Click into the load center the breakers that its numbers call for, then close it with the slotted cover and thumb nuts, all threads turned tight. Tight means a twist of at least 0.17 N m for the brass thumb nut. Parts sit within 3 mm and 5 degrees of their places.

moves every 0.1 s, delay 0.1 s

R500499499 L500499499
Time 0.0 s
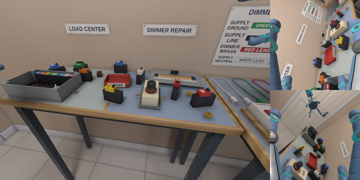C532 R559491310400507502502495600126t500427623i572500623m500572623r428500623e632514244 L414510318595507531529526408126t500573623i573500623m500427623r427500623e355481233 E499532

B500500496
B499500484
B498500468
R501498498 L501498499 B498499453
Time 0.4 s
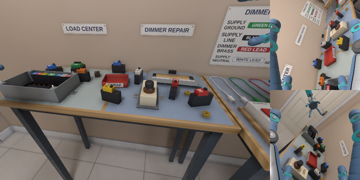C532 R559491310400507502502495600126t500427623i572500623m500572623r428500623e632514247 L414510318595507531529526408126t500573623i573500623m500427623r427500623e355481231 E499532

B498498443
R501499501 L502499502 B497497434
L501499501 B497496428
R500499498 B497494428
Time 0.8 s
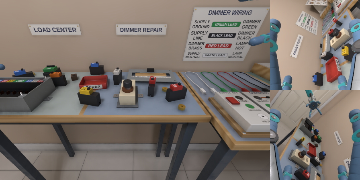C532 R559491310400507502502495600126t500427623i572500623m500572623r428500623e632513244 L415510318595507531529526408126t500573623i573500623m500427623r427500623e355481234 E499532

B497492432
B497490437
B498489448
B498487462
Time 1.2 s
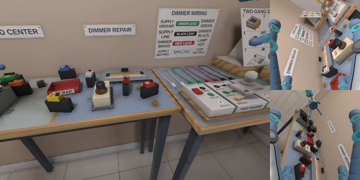C532 R559491310400507502502495600126t500427623i572500623m500572623r428500623e632514244 L415510318595507531529526408126t500573623i573500623m500427623r427500623e355481234 E499532

R500499501 B499485479
L499499498 B505485485
B518484480
R501500502 B533483479
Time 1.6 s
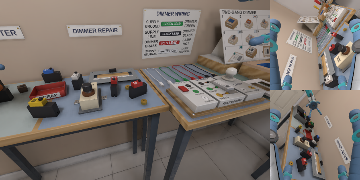C531 R559491310400508502502495600126t500427623i572500623m500572623r428500623e633514245 L415509318595507531529526408126t500573623i573500623m500427623r427500623e355482235 E499532

B543486484
R497499503 L498500502 B544487484
B537487489
B522486505
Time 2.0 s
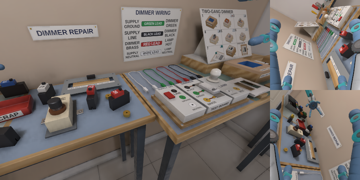C532 R559491310400508502502496600126t500427623i572500623m500572623r428500623e632513243 L414510318595507531529525408126t500573623i573500623m500427623r427500623e355481232 E499532

hold
L498498493
hold
hold
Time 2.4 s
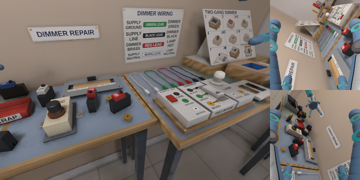C531 R559491310400507502502495600126t500427623i572500623m500572623r428500623e632514245 L414510318595507531529526408126t500573623i573500623m500427623r427500623e355481234 E499532

hold
hold
hold
hold
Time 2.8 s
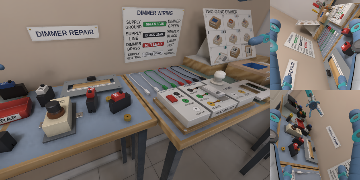C532 R559491310400507502502495600126t500427623i572500623m500572623r428500623e632514244 L414510318595507531529526408126t500573623i573500623m500427623r427500623e355481233 E499532

hold
B500500500
E511498
E537492
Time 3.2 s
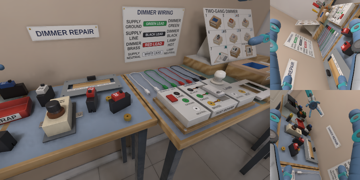C531 R559491310400507503503495600126t500427623i572500623m500572623r428500623e632514243 L415510319595507531528526407126t500573623i573500623m500427623r427500623e355481235 E499532

E571485
E602479
E623475
E628474
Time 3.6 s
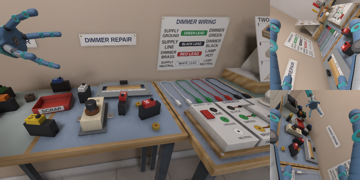C527 R586493281409507540540495592126t500427623i572500623m500572623r428500623e629515193 L455512343600507493492526404126t500573623i573500623m500427623r427500623e368483287 E521528

E617476
E591481
E556488
hold
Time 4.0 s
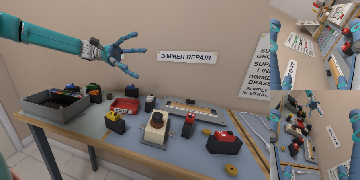C522 R601495240434507575575495566126t500427623i572500623m500572623r428500623e603518141 L509514351587507452452526416126t500573623i573500623m500427623r427500623e406485337 E546522

hold
hold
hold
hold
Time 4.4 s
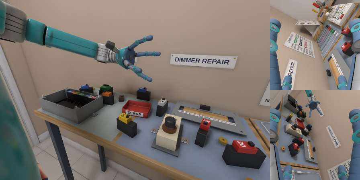C521 R602495236437507577577495564126t500427623i572500623m500572623r428500623e600518138 L513514351586507449449526418126t500573623i573500623m500427623r427500623e410485340 E548522

hold
L502499497508500499500t500496500i496500500m500504500r504500500
L506500494517499497500t500488500i488500500m500512500r512500500
L511500490528499495500t500488500i488500500m500512500r512500500
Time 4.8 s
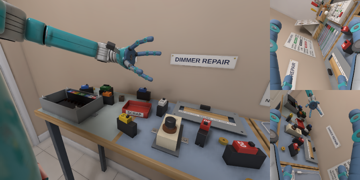C521 R602495236437507577577495564126t500427623i572500623m500572623r428500623e600518137 L515514349586512450450536422122t500568624i568500624m500432624r432500624e410485340 E548522

L514502486538500495500t500490500i489500500m500511500r511500500
L516502483545502495500t500494500i489500500m500511500r511500500
L517503482548505496500t500495500i489500500m500511500r511500500
L519503482549508497500t500495500i489500500m500511500r511500500
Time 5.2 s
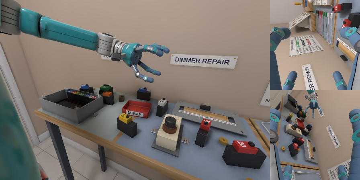C521 R602495236437507577577495564126t500427623i572500623m500572623r428500623e600518138 L522516343586534462452579462097t500556624i553500624m500447624r447500624e409479340 E548522

L518503483547509498500t500494500i489500500m500511500r511500500
L515502486540510500500t500493500i489500500m500511500r511500500
L513502488534510501500t500492500i488500500m500512500r512500500
L512503489532510502500t500491500i495500500m500505500r505500500
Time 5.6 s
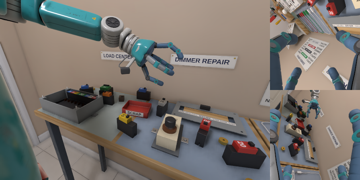C521 R602495236437507577577495564126t500427623i572500623m500572623r428500623e600518138 L529518337582552477453585523076t500548624i541500624m500459624r459500624e415471343 E548522

L512503488531511503500t500491500i495500500m500505500r505500500
L513502488532513504500t500490500
L514502487533514505500t500496499i489500498m500511498r511500498
L517503486536518507500t500496500i498500500m500502500r502500500
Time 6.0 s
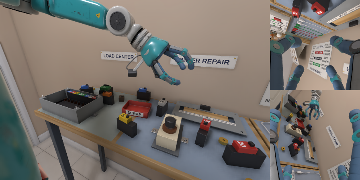C521 R602495236437507577577495564126t500427623i572500623m500572623r428500623e600518138 L535520331576564490458561567059t500538623i535500623m500465623r465500623e425467346 E548522

L519504484540522509500t500493499i492500498m500508498r508500498e539503510
L521504483540525511500t500498500i503500500m500497500r497500500e548499508
L521504482538527513500e553495505
L520504482535529515500
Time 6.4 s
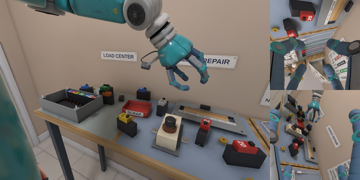C521 R602495236437507577577495564126t500427623i572500623m500572623r428500623e600518138 L543523324563577506485505599054t500535623i533500623m500467623r467500623e444467350 E548522

L520505482532531517500
L520506481528532519500
L520506481525533520500e556484486
L520506481521535520500e551484483
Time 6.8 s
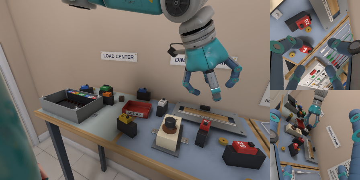C521 R602495236437507577577495564126t500427623i572500623m500572623r428500623e600518137 L552526317546588516536465586057t500535623i535500623m500465623r465500623e469462346 E548522

L520506481518537521500e547488481
L520507481515538522500e546492478
L520508482512538522500
L521510482509540522500
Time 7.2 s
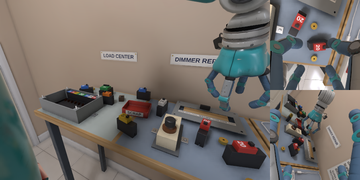C521 R602495236437507577577495564126t500427623i572500623m500572623r428500623e600518138 L561530309525595518585470543057t500535623i535500623m500465623r465500623e489458337 E548522

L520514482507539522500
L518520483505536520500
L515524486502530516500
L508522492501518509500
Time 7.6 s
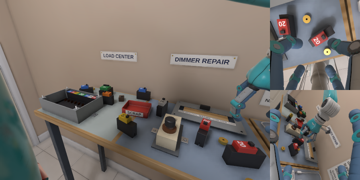C521 R602495236437507577577495564126t500427623i572500623m500572623r428500623e600518138 L568539302505598517600497491057t500535623i535500623m500465623r465500623e505464325 E548522

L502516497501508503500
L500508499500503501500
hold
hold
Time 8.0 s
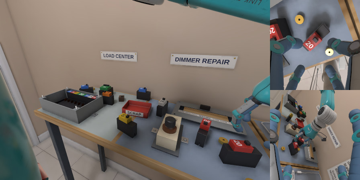C521 R602495236437507577577495564126t500427623i572500623m500572623r428500623e600518138 L569544301502598517599500483057t500535623i535500623m500465623r465500623e507467323 E548522

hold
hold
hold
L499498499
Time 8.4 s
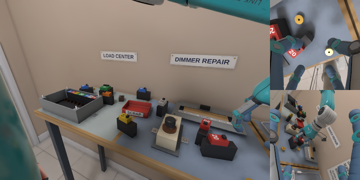C521 R602495236437507577577495564126t500427623i572500623m500572623r428500623e600518138 L569544301503598517599500484057t500535623i535500623m500465623r465500623e507467323 E548522

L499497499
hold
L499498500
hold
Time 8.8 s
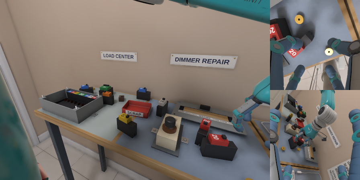C521 R602495236437507577577495564126t500427623i572500623m500572623r428500623e600518138 L569543301503598517599500484057t500535623i535500623m500465623r465500623e507467323 E548522

hold
L496501501502500500500
L491503504504500499500
L485505507506501498500
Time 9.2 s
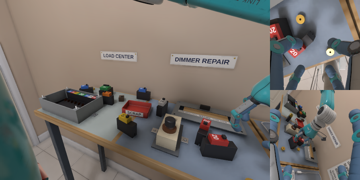C521 R602495236437507577577495564126t500427623i572500623m500572623r428500623e600518138 L567544302503598520599500484057t500535623i535500623m500465623r465500623e506467324 E548522

L480508510507502498500
L479511511508502499500
L481514512508502499500
L486518510506501499500
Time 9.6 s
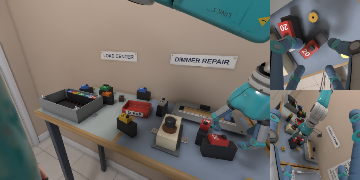C521 R602495236437507577577495564126t500427623i572500623m500572623r428500623e600518138 L559549307506595531598500481057t500535623i535500623m500465623r465500623e502466327 E548522

L491521507
L495521505501500500500
L498516503
L499509501
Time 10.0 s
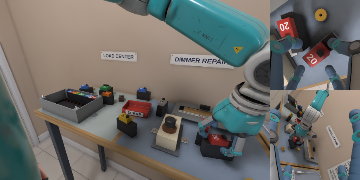C521 R602495236437507577577495564126t500427623i572500623m500572623r428500623e600518137 L557558310507594533598500480057t500535623i535500623m500465623r465500623e502471328 E548522

L500503500
hold
hold
Lt500499500
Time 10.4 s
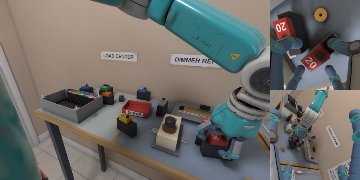C521 R602495236437507577577495564126t500427623i572500623m500572623r428500623e600518138 L557559310507594533598500480056t500535623i535500623m500465623r465500623e502472328 E548522

Lt500491500i492500500m500508500r508500500
Lt500489500i489500500m500511500r511500500
Lt500488500i489500500m500511500r511500500
Lt500496500i497500500m500501500r503500500
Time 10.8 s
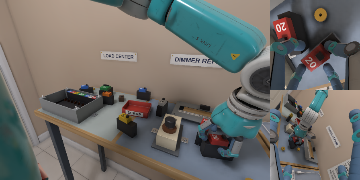C521 R602495236437507577577495564126t500427623i572500623m500572623r428500623e600518138 L557559310507594533598500480044t500527624i526500623m500470624r474500623e502472328 E548522

Lt500496498i495500498m500509497r505500498
Lt500495497i495500497m500510496r505500497
L499494500t500490496i489500496m500517495r511500496
L499486500t500488497i490500497m500518495r510500497
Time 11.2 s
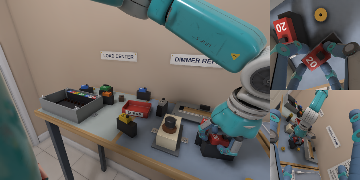C521 R602495236437507577577495564126t500427623i572500623m500572623r428500623e600518138 L557559310506594533598500480037t500524622i520500620m500475622r480500620e502471328 E548522

L498473501t500490497i492500497r508500497
L494460502500499500500t500489496i493500498m500515495r508500497e491470505
L485455507500496500500t500489495i492500497m500516493r509500496e483467510
L474457512499493499500t500488494i491500496m500518492r511500495e473470516
